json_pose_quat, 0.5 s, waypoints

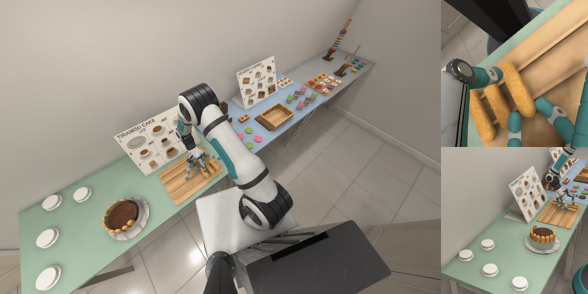R 403 152 53, -61 -20 -76, 73 23 -64, 56, tips 0 -36 146, 113 -37 129, 21 29 146, -21 29 146, -112 -37 129. Base. Camera 9 167 888, 51 -17 -84, -31 -95 0
{"arm": {"position": [0.403, 0.152, 0.053], "rotation": [0.202, -0.554, -0.758, 0.277], "gripper": 0.056, "thumb": [0.000, -0.036, 0.146], "index": [0.113, -0.037, 0.129], "middle": [0.021, 0.029, 0.146], "ring": [-0.021, 0.029, 0.146], "little": [-0.112, -0.037, 0.129]}, "base": [0.000, 0.000, 0.000]}

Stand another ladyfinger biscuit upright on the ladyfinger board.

{"arm": {"position": [0.402, 0.151, 0.043], "rotation": [0.202, -0.554, -0.759, 0.276], "gripper": 0.051, "thumb": [0.000, -0.033, 0.145], "index": [0.111, -0.036, 0.131], "middle": [0.020, 0.027, 0.146], "ring": [-0.020, 0.026, 0.146], "little": [-0.111, -0.036, 0.130]}}
